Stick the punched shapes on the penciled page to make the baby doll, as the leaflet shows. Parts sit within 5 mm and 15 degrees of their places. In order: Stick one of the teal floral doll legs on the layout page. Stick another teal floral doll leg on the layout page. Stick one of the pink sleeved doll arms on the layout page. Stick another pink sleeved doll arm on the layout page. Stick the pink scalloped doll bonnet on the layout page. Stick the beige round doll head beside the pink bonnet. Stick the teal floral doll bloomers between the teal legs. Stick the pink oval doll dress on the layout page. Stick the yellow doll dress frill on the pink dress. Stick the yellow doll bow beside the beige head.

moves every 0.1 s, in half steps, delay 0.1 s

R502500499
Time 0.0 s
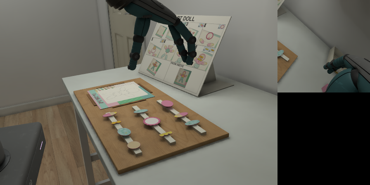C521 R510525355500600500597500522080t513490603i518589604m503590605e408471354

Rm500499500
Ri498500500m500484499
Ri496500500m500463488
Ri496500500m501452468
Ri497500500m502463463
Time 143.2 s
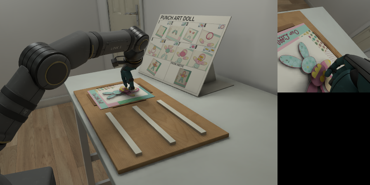C521 R487576464503600494465507593022t513515591i513563591m505537562e448530384

hold
hold
R498472496503504501500t499495500i500505500
R495446493505510502500t499489505i499511505
R491432489507520501500t499486510i499516512
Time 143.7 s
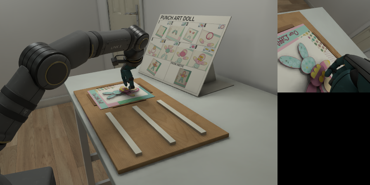C521 R487574464502600494466506594025t513513591i513566592m505537562e447529383

R486444482507528501500t500485512i499518512
R482462477507540501500t500485508i501515506
R478478472507548501500t503489503
R476490469504554500500t501494501i501503500
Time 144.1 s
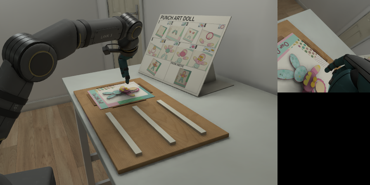C521 R484564461501600499485502599055t512495603i513587604m505537562e438520376

R474494469503556501500t500497500i500501500
R474486469500556500500t499498500
R475472471500554500500
R475462471500554500500
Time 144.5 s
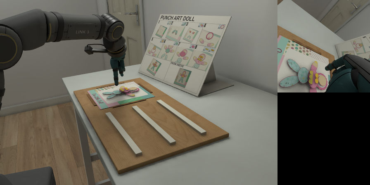C521 R479563456500600500521500598060t513490603i513588604m505537562e424513369

R475458471500554500500
R476456473500552500500
R477458475500548500500
R483468479500540500500
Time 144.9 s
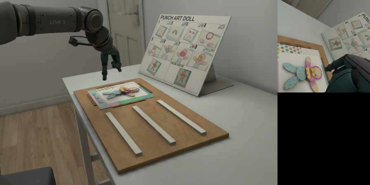C521 R475555451500600500552499585059t513490603i513587605m505537562e414510364

R488476486500528500500
R494488492500516500500
hold
R501498497
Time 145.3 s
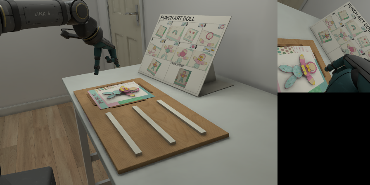C521 R472551449501600500566499576059t513490603i513587605m505537562e412510363

hold
hold
hold
hold
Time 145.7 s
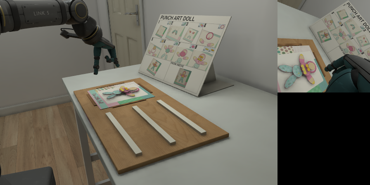C521 R472551448501600500566499575059t513490603i513587605m505537562e412510363

hold
hold
hold
hold
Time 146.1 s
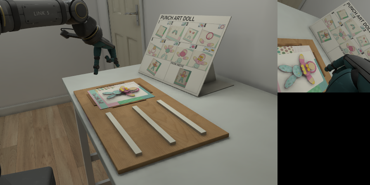C521 R472551448501600500566499575059t513490603i513587605m505537562e412510363

hold
hold
hold
hold
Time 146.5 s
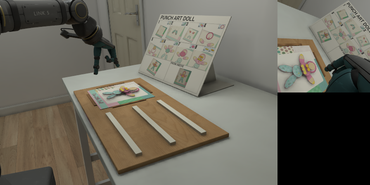C521 R472551448501600500566499575059t513490603i513587605m505537562e412510363

done
